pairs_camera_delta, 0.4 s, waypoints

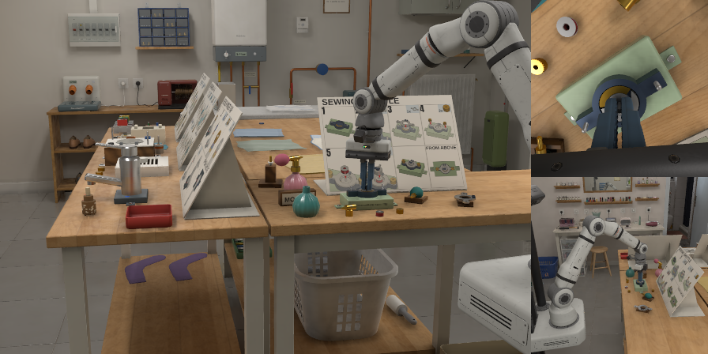R 269 21 1711, 0 97 23, -94 -8 32, 4. Base. Camera 460, 0 -98 -22

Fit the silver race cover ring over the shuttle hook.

position x=+0 y=+1 z=+0 grip=+16
